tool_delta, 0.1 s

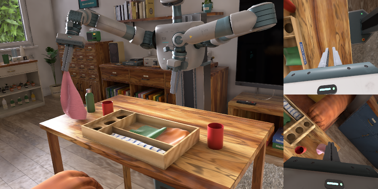R -381 178 1132, -22 89 -40, -98 -20 9, 2. L 145 329 1162, -14 98 10, 64 1 77, 16. Base. Camera 460, -2 28 96, 100 6 0

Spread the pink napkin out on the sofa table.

R519496458500505500501 L500500500 B500500500
